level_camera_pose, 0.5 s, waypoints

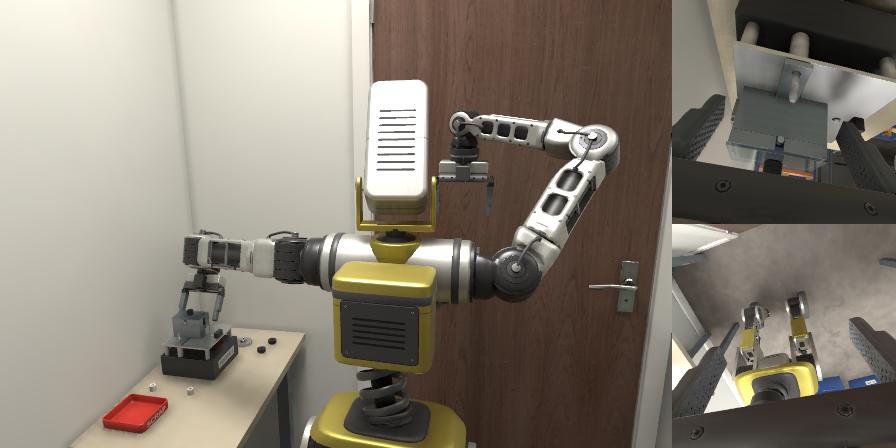R 302 242 1152, 0 100 0, 96 0 -29, 110. L -419 572 1315, -14 82 -56, 97 0 -24, 100. Base. Camera 707, -1 23 97, 100 2 0
R576560538500600500596500471110 L395643579486582444597500476100 B500500500

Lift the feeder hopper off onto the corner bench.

L395647576486582444597500476100
